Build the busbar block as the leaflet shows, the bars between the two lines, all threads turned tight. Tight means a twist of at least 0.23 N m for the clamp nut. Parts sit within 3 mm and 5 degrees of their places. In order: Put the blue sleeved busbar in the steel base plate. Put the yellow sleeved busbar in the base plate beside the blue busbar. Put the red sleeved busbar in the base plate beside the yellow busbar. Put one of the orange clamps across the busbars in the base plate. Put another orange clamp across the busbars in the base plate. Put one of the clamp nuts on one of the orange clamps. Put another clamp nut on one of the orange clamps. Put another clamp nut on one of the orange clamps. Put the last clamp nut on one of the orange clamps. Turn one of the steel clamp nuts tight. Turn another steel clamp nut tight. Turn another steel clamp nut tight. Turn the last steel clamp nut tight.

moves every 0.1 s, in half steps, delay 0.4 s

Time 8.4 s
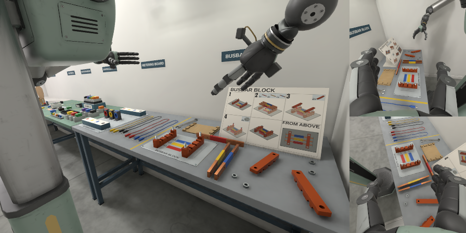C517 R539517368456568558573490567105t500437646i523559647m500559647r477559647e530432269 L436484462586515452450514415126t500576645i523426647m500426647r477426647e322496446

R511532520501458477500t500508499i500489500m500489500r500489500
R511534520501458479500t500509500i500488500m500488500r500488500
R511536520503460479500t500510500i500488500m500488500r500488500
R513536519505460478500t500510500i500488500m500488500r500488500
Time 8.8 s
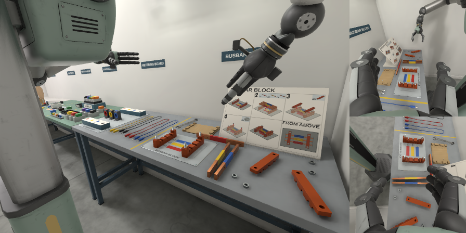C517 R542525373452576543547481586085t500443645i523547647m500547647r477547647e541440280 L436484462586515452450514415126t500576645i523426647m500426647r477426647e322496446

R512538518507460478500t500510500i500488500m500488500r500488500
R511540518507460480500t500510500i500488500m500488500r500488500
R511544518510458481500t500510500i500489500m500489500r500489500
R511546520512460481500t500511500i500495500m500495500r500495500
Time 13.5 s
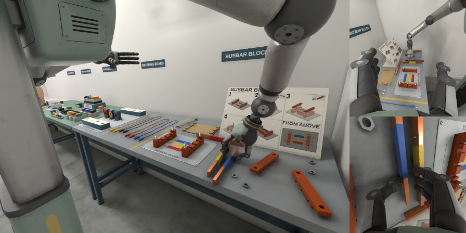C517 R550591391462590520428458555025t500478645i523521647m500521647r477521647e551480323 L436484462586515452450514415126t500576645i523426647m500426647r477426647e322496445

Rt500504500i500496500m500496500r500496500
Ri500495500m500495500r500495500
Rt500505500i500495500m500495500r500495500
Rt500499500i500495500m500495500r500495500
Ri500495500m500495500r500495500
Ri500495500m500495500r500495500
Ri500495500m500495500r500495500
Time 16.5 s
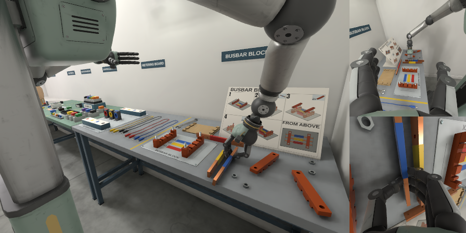C517 R550590391462590520428457555004t500483643i523505645m500505645r477505645e551479322 L436484462586515452450514415126t500576645i523426647m500426647r477426647e321496445

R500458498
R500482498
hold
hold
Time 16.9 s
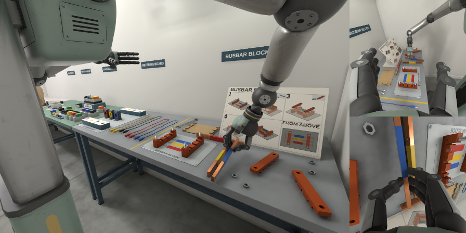C517 R550579391463590521428458554003t500484643i523505646m500505645r477505645e553473317 L436484462586515452450514415126t500576645i523426647m500426647r477426647e321496445

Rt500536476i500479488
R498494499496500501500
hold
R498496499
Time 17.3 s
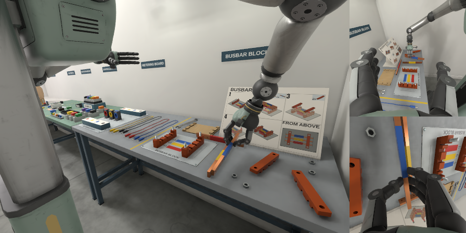C517 R550576391463590521428458555003t500484643i523505646m500505645r477505645e553472316 L436484462586515452450514415126t500576645i523426647m500426647r477426647e321496445

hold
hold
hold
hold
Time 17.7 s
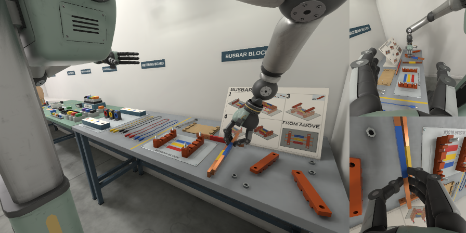C517 R550576391463591520428458555003t500484643i523505646m500505645r477505645e553472317 L436484462586515452450514415126t500576645i523426647m500426647r477426647e321496445

hold
R485482508498492500500
R472470521496482499500
R460466537493470496500
R449470545492462492500
R441472555494456491500e506500583
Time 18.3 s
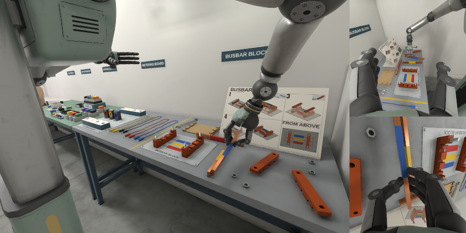C517 R549575391462591519426458553003t500484643i523505646m500505645r477505645e553472317 L436484462586515452450514415126t500576645i523426647m500426647r477426647e321496445

R438476556494454491500e504490594
R436476557493452489500e502478602
R437480554495454487500e499468605
R437482554497454488500e491468607
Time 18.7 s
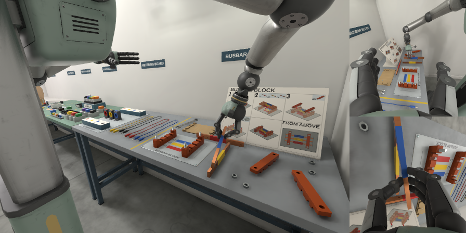C517 R539569401464593506413464533003t500484643i523505646m500505645r477505645e554473330 L436484462586515452450514415126t500576645i523426647m500426647r477426647e321496445

R437484554497454488500e483464607
R437488554499454488500e475460609
R435490555501454487500e467456609
R435492553502452489500i500478487m500480490r500480490e458462605
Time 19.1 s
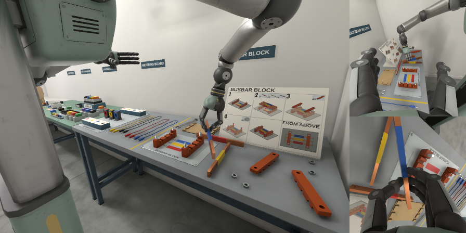C517 R525566413473596492404473500003t500484643i523505646m500505645r477505645e554467352 L436484462586515452450514415126t500576645i523426647m500426647r477426647e321496445

R437496552503452489500e451474596
R438502550505454488500
R438508550506454490500
R440516552508454490500
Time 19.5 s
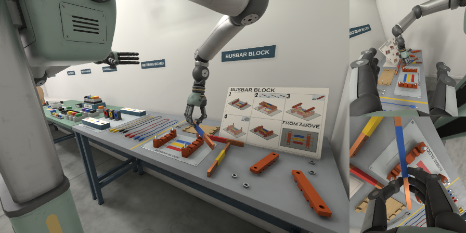C517 R512565425485598486408481466003t500484643i523505646m500505645r477505645e547459375 L436484462586515452450514415126t500576645i523426647m500426647r477426647e321496445

R443528547508458492500
R455544536507468494500
R472550521503478495500
R487538507
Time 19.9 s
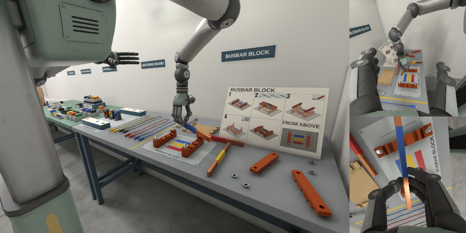C517 R497569438498599490427491432003t500484643i523505646m500505645r477505645e536459391 L435484462586515452450514415126t500576645i523426647m500426647r477426647e321496445

R498518499501498498500
hold
hold
R500494498
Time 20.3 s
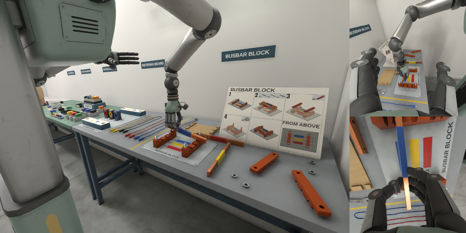C517 R492578443501600492437494422003t500484643i523505646m500505645r477505645e526465399 L435484462586515452450514415126t500576645i523426647m500426647r477426647e321496445

hold
hold
Ri500477485
hold
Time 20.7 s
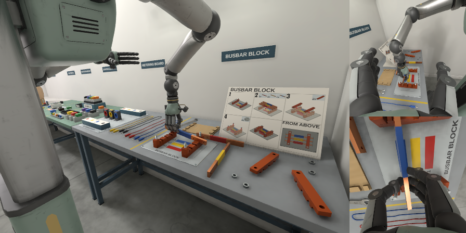C517 R492579443501600492437495422003t500484643i523505646m500505645r477505645e527465398 L436484462586515452450514415126t500576645i523426647m500426647r477426647e321496445

R501496496499500496500
hold
hold
R500494498
hold
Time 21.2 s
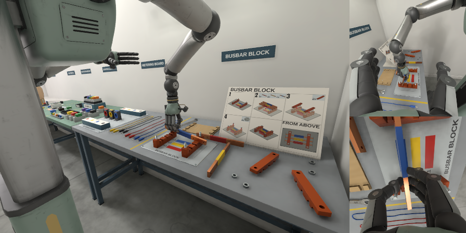C517 R492579443502600492437495422003t500484643i523505646m500505645r477505645e526465398 L436484462586515452450514415126t500576645i523426647m500426647r477426647e321496445

R501494498
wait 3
R495492503494500493500
R490494511490500486500
R486498512490500484500
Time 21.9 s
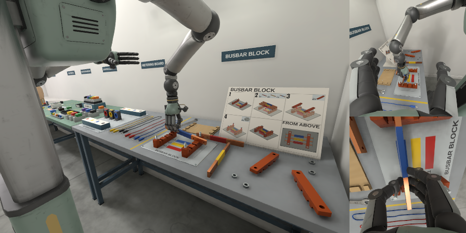C517 R492579443502600492437495422003t500484643i523505646m500505645r477505645e526465399 L436484462586515452450514415126t500576645i523426647m500426647r477426647e321496445

R490502509491500488500
R495504503494500493500
R500504498
R501502496
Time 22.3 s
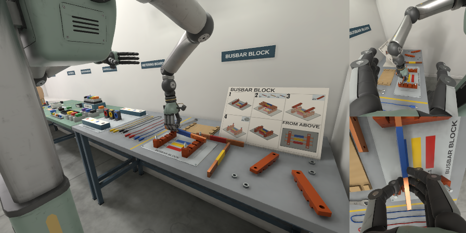C517 R491579445509599488437496422003t500484643i523505646m500505645r477505645e519466404 L436484462586515452450514415126t500576645i523426647m500426647r477426647e321496445

hold
hold
hold
hold
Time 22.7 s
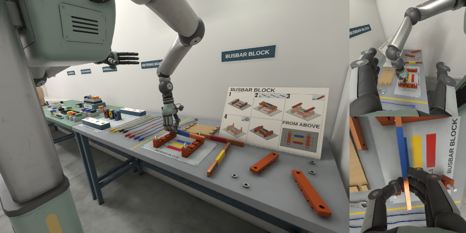C517 R490581446511598485437496423003t500484643i523505646m500505645r477505645e515467406 L436484462586515452450514415126t500576645i523426647m500426647r477426647e322496445

hold
R501494496
hold
R501496498499500496500
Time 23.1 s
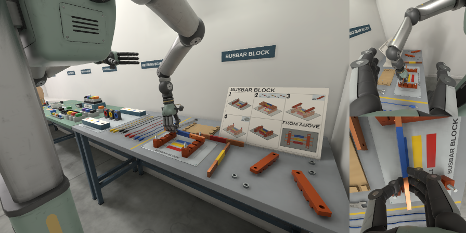C517 R490581446511598485437496422003t500484643i523505646m500505645r477505645e515467406 L435484462586514452450514415126t500576645i523426647m500426647r477426647e321496445

R500498498496500493500
R497502497494500491500
R499504496494500493500
R501506498
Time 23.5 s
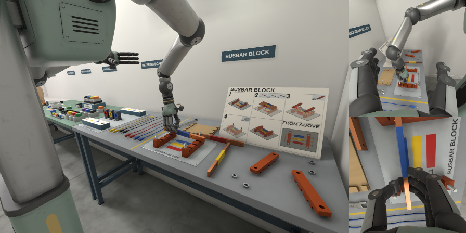C517 R490581446512598485437496423003t500484643i523505646m500505645r477505645e515467406 L436484462586515452450514415126t500576645i523426647m500426647r477426647e322496445

R501506498
R499506496
R501506496
R499508496t500536478i500476485
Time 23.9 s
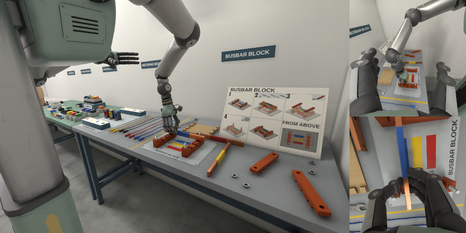C517 R490583446515597482437496423003t500484643i523505646m500505645r477505645e510469408 L435484462586514452450514415126t500576645i523426647m500426647r477426647e321496445

R501512498
R502496500
R501494498
hold
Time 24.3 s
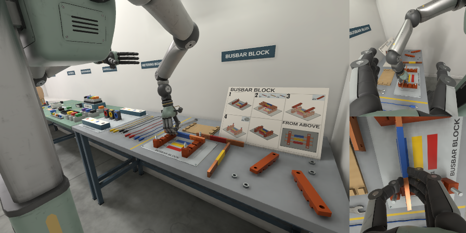C517 R490584445515597483437496423003t500484643i523506646m500505645r477504645e510470408 L435484462586515452450514415126t500576645i523426647m500426647r477426647e322496445

R500496498
hold
Rt500535477i500475484r500481490
hold
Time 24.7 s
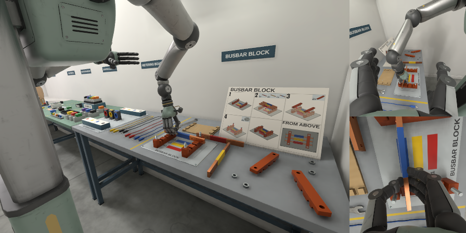C517 R490584445515597482437496423003t500484643i523505646m500505645r477505645e510470408 L436484462586515452450514415126t500576645i523426647m500426647r477426647e322496445

R500496500497498495500
R500498500496496493500
R500502500
R500506498
